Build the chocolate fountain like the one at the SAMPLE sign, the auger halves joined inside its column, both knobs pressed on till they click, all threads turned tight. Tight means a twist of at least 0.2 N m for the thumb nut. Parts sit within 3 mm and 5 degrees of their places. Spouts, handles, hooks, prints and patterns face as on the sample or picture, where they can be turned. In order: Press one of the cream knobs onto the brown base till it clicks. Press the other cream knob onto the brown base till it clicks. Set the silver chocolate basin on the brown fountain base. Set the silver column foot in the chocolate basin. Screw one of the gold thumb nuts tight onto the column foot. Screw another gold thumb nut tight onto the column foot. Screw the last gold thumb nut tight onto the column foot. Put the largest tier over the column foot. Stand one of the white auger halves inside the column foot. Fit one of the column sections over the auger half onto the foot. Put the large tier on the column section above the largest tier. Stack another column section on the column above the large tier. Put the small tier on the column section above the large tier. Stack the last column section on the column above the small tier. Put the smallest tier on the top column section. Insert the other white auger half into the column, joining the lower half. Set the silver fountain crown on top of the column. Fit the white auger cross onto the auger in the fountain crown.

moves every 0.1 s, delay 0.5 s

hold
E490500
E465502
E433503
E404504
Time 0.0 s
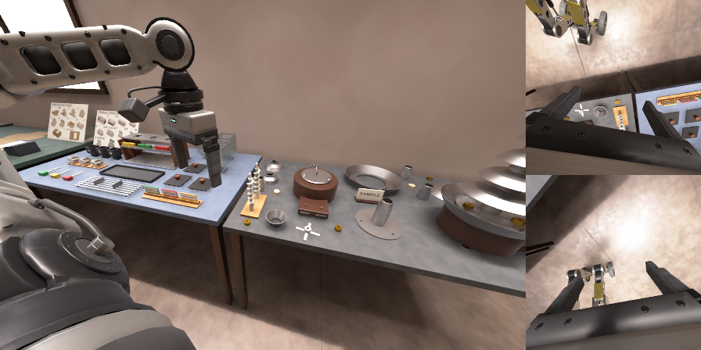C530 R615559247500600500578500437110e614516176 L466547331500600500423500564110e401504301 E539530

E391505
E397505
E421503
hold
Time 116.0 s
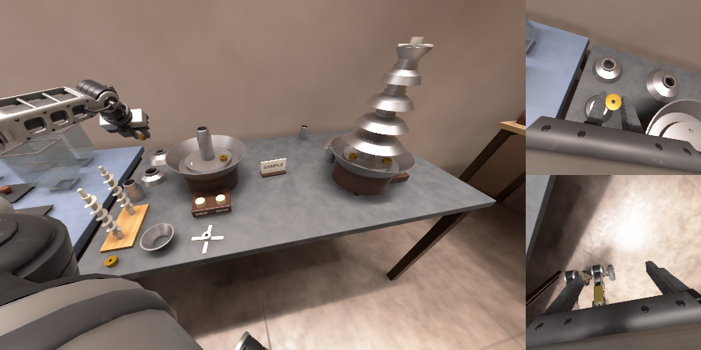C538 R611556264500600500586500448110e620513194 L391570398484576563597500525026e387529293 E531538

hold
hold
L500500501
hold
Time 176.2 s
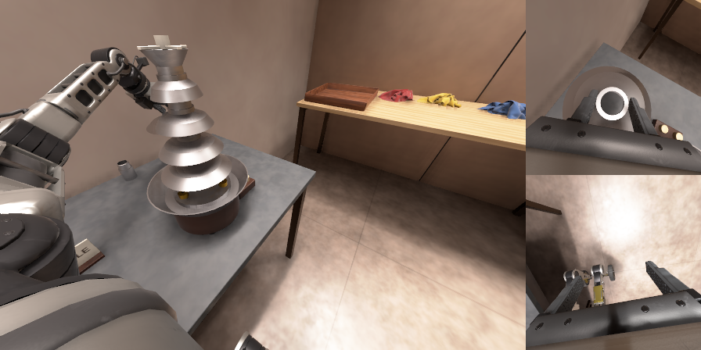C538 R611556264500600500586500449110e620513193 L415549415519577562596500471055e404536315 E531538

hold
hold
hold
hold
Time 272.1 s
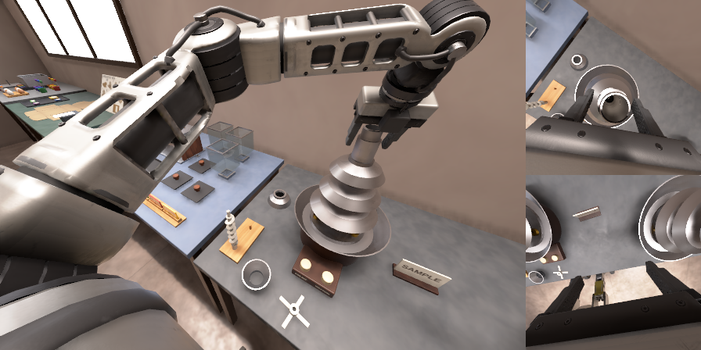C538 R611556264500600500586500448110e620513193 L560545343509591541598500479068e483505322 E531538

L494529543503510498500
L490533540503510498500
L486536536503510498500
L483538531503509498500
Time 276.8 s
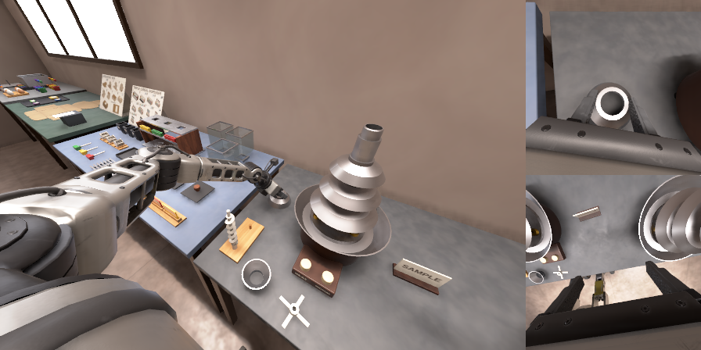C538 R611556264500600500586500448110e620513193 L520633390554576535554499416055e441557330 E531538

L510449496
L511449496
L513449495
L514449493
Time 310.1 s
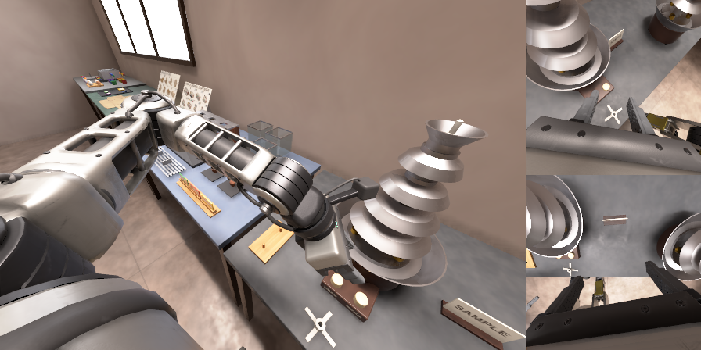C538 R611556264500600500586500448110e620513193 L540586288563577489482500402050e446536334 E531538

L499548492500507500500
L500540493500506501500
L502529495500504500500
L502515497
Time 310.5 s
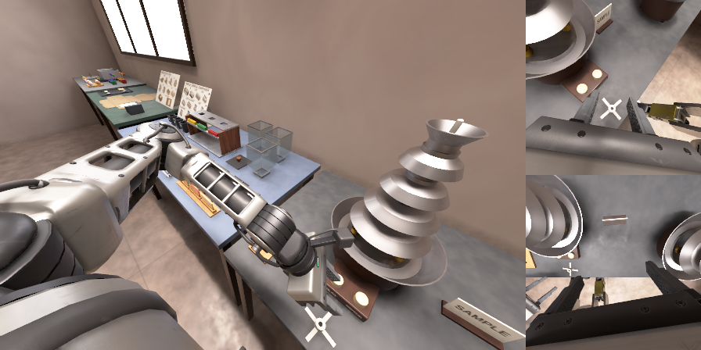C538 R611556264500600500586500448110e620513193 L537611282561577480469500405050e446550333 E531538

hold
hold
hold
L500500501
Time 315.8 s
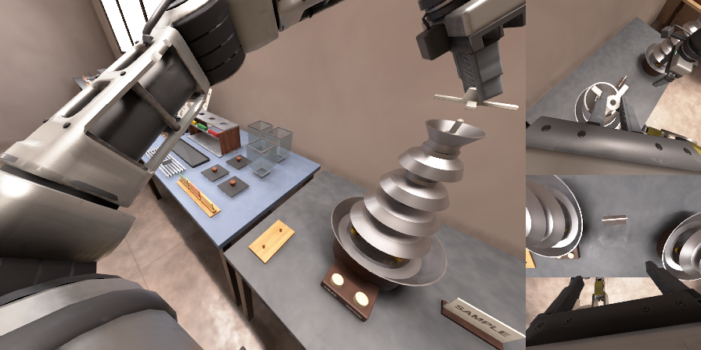C538 R611556264500600500586500449110e620513193 L585519323561578484474500403022e484501320 E531538

hold
hold
hold
hold
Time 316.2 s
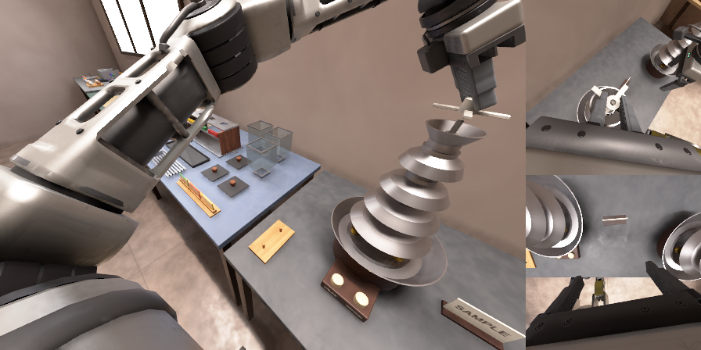C538 R611556264500600500586500449110e620513193 L586521324562577484475500403022e485503320 E531538

hold
L499506500
L499511500499500499500
L500512501
L500510501
L500510500
L500509500
L500505500
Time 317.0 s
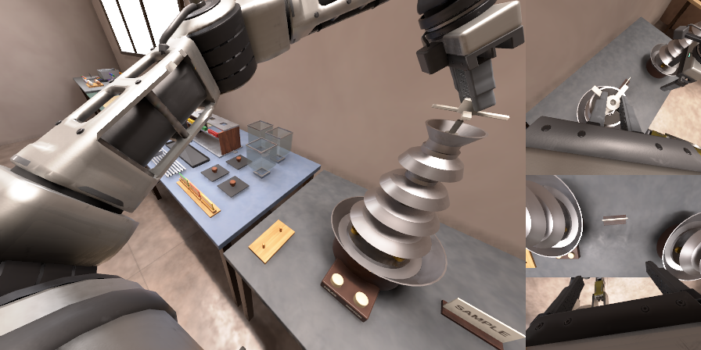C538 R611556264500600500586500448110e620513193 L586523324562577484475500403022e484504322 E531538

hold
hold
L500501500
L500501500500499501520
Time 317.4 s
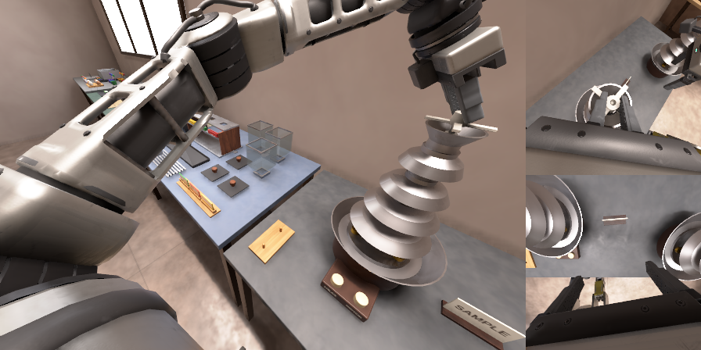C538 R611556264500600500586500448110e620513193 L586527324562577484475500403022e483506323 E531538

hold
L500499500500500500500
hold
hold
hold
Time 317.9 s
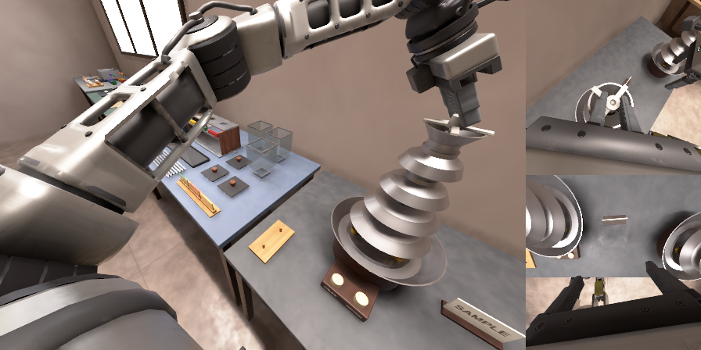C538 R611556264500600500586500448110e620513193 L586528324562577484475500403040e483506323 E531538

L500489500
L500478500
L499472499
L495471500
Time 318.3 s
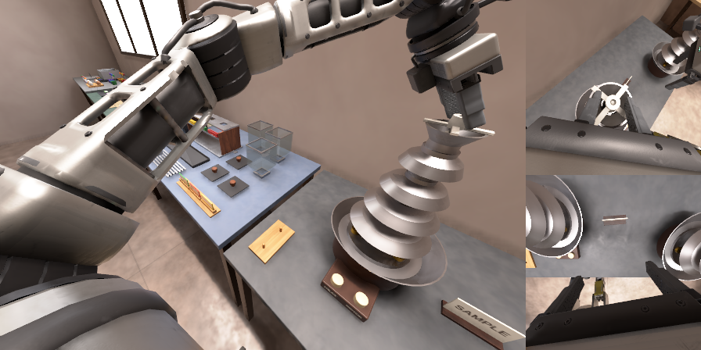C538 R611556264500600500586500448110e620513193 L586528324562577484475500403042e483506323 E531538

L483476504
L469484508
L460497511e460498515
L456507512e454503516
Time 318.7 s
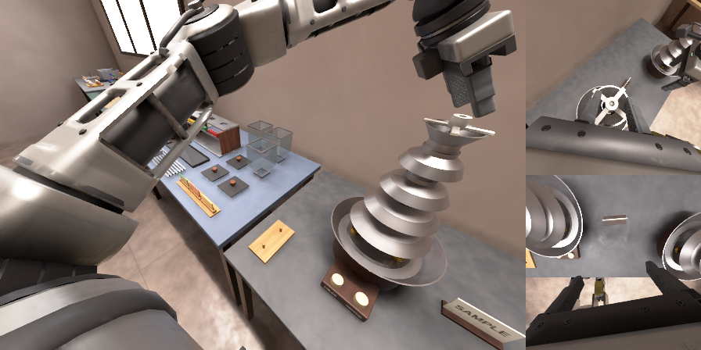C538 R611556264500600500586500448110e620513193 L585518324562577484475500403042e485503321 E531538

L455509512
L457506512
L465502509
L475500506
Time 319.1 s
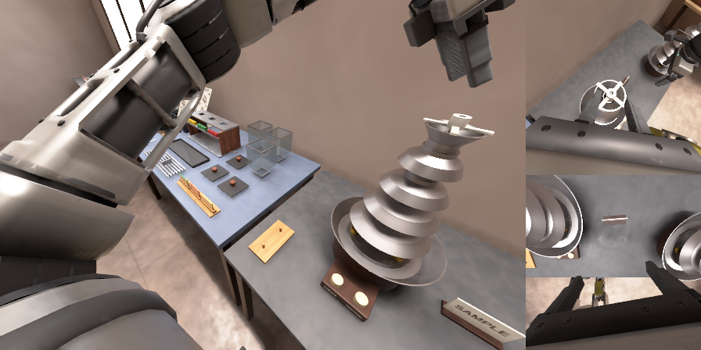C538 R611556264500600500586500449110e620513193 L574513327562577484476500403042e475500323 E531538

L487500503
L496500501
hold
hold
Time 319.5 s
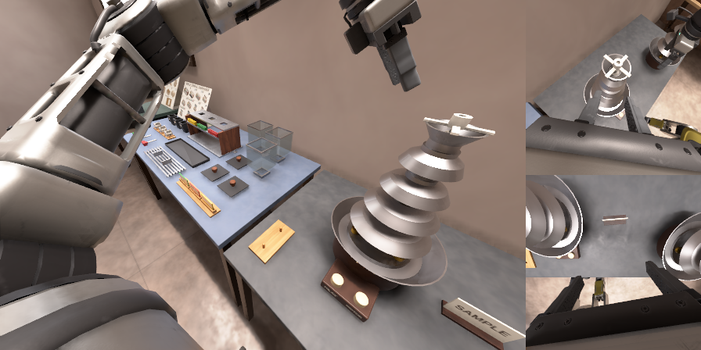C538 R611556264500600500586500449110e620513193 L555515332563576484476500403042e457503328 E531538

hold
hold
hold
hold
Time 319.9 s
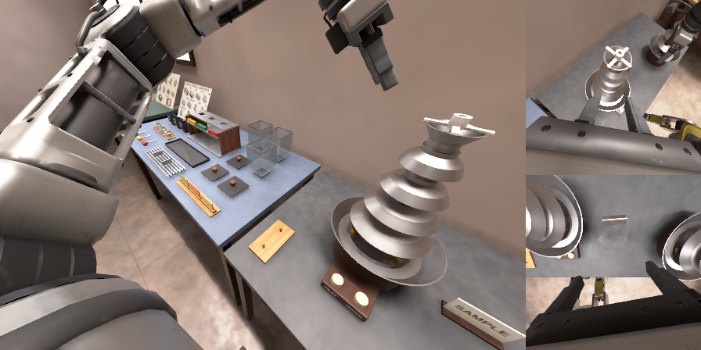C538 R611556264500600500586500448110e620513193 L552515333562577484475500403042e453503328 E531538

hold
hold
hold
hold
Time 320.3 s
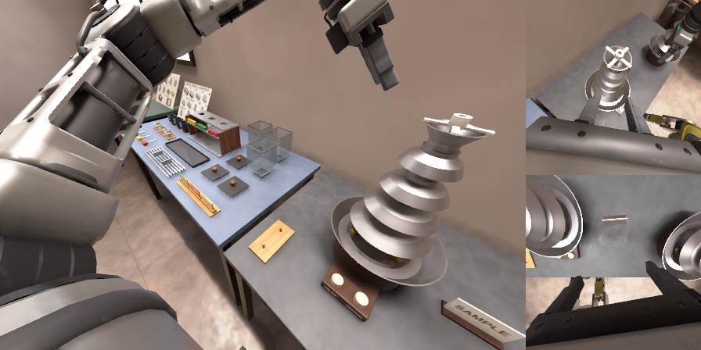C538 R611556264500600500586500448110e620513193 L552515333562577484475500403042e454503328 E531538

hold
hold
hold
hold
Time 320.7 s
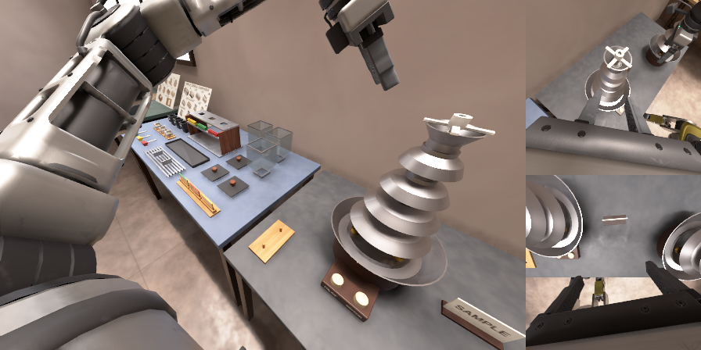C538 R611556264500600500586500449110e620513193 L552515333562577484475500403042e454503328 E531538

done
